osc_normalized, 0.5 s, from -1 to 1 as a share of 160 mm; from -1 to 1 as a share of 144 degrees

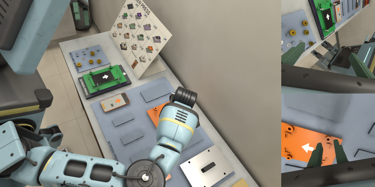R 575 -356 913, 0 0 -100, -93 -38 0, 28. L 485 263 1069, -30 -69 -66, -50 -48 72, 110. Base. Camera 219 -501 1631, 39 39 -83, 81 -58 10

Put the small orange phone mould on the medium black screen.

[-0.003, 0.016, -0.184, 0.000, 0.000, 0.000, 0.51, 0.000, 0.000, 0.000, 0.000, 0.000, 0.000, -1.00, 0.000, 0.000, 0.000]
